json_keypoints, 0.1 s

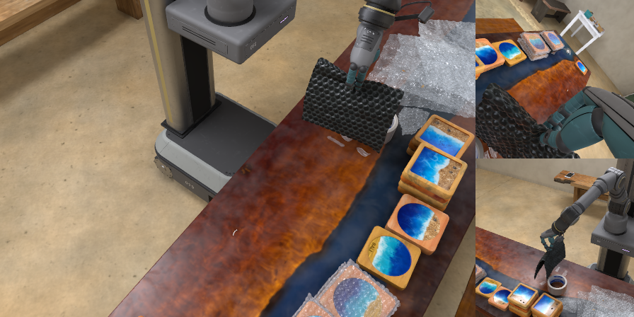R 531 -181 943, 0 7 -100, 7 -99 -7, 1, tips 12 29 105, 18 43 106, 5 43 105. Camera 705 -797 1495, -36 47 -80, 79 61 0
{"arm": {"points": [531.6, -189.7, 1062.6, 530.3, -170.4, 943.7, 531.9, -191.5, 942.1], "thumb": [11.6, 29.2, 105.0], "index": [17.5, 42.9, 105.7], "middle": [4.7, 43.0, 104.5]}}

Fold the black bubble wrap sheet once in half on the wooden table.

{"arm": {"points": [532.8, -220.7, 1050.5, 530.5, -182.2, 936.4, 532.0, -201.6, 931.6], "thumb": [17.3, 65.1, 85.4], "index": [15.6, 19.8, 92.7], "middle": [4.2, 32.5, 98.6]}}
